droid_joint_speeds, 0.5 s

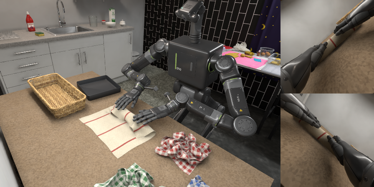R joints 39 43 -61 131 -6 -66 61, 468 -86 -14, 45 14 -88, 84 26 47, 30, tips 56 104 74, 27 144 94, 4 153 102, -17 145 98, -40 123 85. L joints 47 43 -69 131 -7 -68 68, 467 72 -12, 45 -14 -88, -84 26 -47, 30, tips 56 -104 74, 27 -144 97, 4 -153 102, -18 -145 98, -40 -123 85. Torso joints 194. Base. Camera 1006 583 603, -59 -64 -50, -75 66 4

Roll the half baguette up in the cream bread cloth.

[0.03, -0.02, 0.01, -0.07, 0.03, 0.04, -0.02, 0.71, 0.000, 0.000, 0.000, 0.000, -0.003, 0.008, 0.000, 0.000, 0.000, 0.000, 0.000, 0.000, 0.000, 0.000, 0.000, 0.02, -0.01, 0.02, -0.06, 0.03, 0.05, -0.01, 0.68, 0.000, 0.000, 0.000, 0.000, 0.002, 0.001, 0.000, 0.000, 0.000, 0.000, 0.000, 0.000, 0.000, 0.000, 0.000, 0.000, 0.000, 0.000, 0.000]
